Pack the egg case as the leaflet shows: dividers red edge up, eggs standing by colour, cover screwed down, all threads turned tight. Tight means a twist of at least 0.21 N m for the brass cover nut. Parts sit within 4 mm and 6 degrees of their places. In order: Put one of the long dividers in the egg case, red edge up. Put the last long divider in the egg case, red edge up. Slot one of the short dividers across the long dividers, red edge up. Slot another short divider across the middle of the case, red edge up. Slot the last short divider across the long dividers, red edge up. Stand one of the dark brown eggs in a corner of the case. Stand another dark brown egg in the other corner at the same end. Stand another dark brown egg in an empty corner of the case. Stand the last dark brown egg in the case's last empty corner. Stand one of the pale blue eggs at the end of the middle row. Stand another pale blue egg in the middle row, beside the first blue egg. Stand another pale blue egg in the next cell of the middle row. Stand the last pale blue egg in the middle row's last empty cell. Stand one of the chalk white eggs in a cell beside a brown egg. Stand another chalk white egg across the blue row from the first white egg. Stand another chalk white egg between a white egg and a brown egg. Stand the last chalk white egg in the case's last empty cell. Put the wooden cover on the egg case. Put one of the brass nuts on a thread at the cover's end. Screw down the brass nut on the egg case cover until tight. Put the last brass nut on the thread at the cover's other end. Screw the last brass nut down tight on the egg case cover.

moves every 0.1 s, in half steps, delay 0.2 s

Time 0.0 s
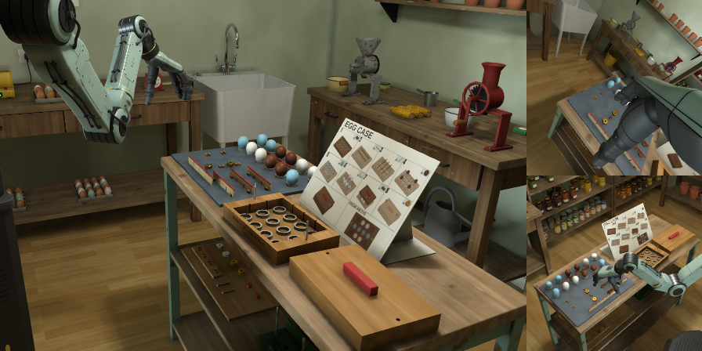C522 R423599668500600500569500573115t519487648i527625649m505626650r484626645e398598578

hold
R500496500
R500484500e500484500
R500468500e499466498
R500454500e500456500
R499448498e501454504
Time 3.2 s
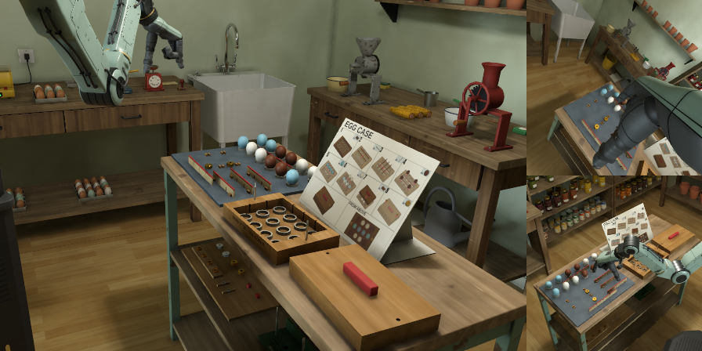C522 R423573668500600500568500573083t519487647i520625648m508552590r487549580e398572578

R496498499 B499500530
B499500538
R498500501 B498500545
R498500501 B498500551
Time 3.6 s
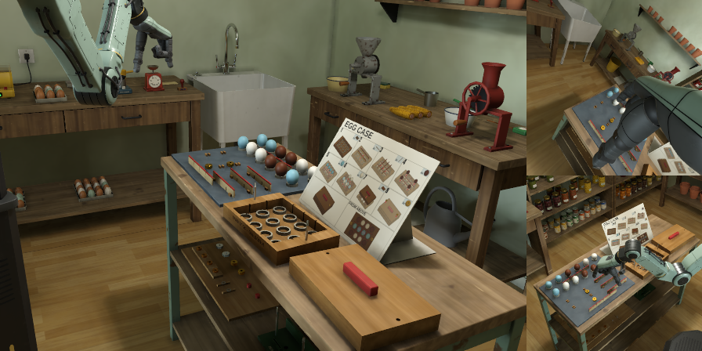C522 R409573670500600500563500578083t519487647i520625648m508552590r487549580e390572579

B498500555
B498500559
B497500562
B497500565
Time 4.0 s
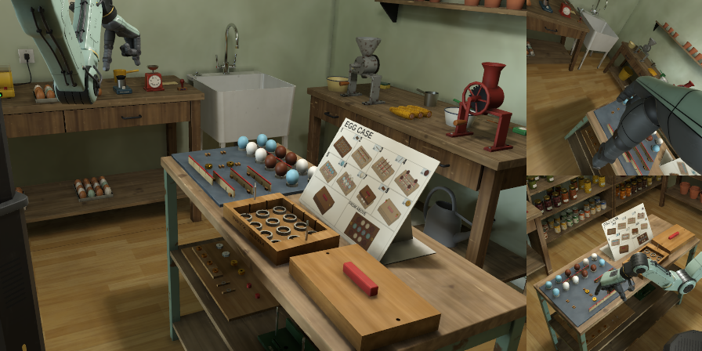C522 R380573673500600500549500587083t519487647i520625648m508552590r487549580e375572580

B497500566
B498500565
B498500563
R500500500 B498500561
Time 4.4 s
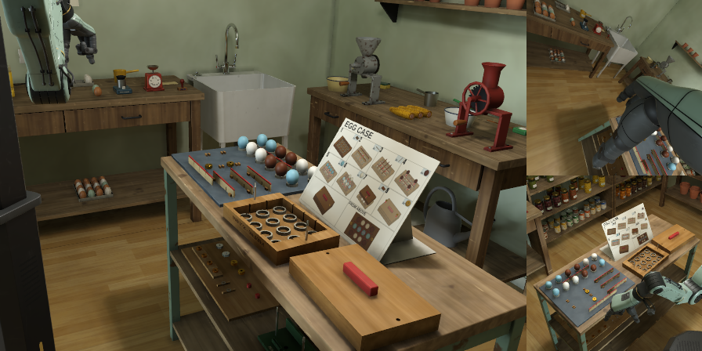C522 R343573669500600500531500595083t519487647i520625648m508552590r487549580e357572577

B497500557
B498500552
B498500546
R503500501 B498500540
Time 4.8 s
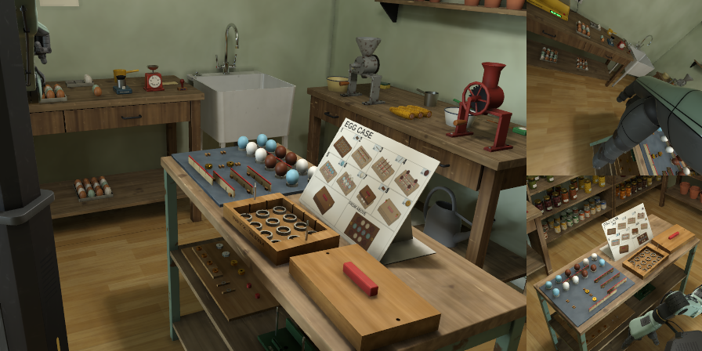C522 R311573659500600500513500599083t519487647i520625648m508552590r487549580e342572571

B498500533
B499500526
B500500517
R504498501 B500500508
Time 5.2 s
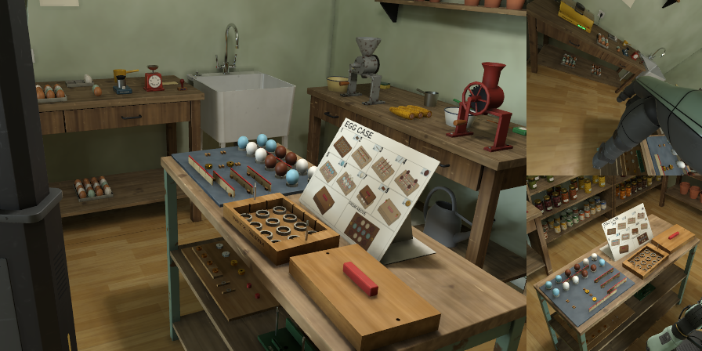C522 R292573649500600500501500600083t519487647i520625648m508552590r487549580e334572566

B503500501
R503500501 B510500498
B520500496
B529500494
